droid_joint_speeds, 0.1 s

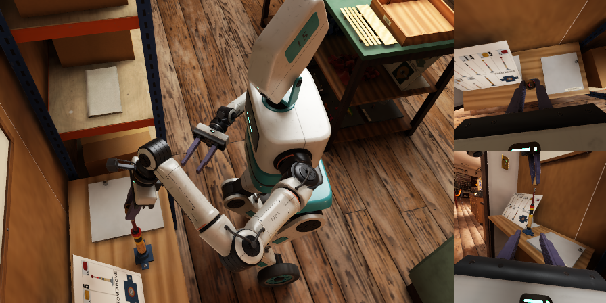R joints -19 35 -30 141 -143 22 -18, 342 6 139, 59 80 -10, 80 -60 0, 52. L joints 109 47 -78 95 -91 102 53, 531 260 323, 35 4 -94, 10 -99 0, 25. Torso joints 254. Base. Camera 387 796 1311, -12 -58 -81, -99 14 5

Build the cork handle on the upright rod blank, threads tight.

[-0.01, 0.01, 0.00, 0.00, 0.00, -0.01, 0.00, 0.60, -0.12, 0.07, -0.03, 0.16, -0.06, -0.11, 0.07, 1.00, 0.000, 0.000, 0.000, 0.00]
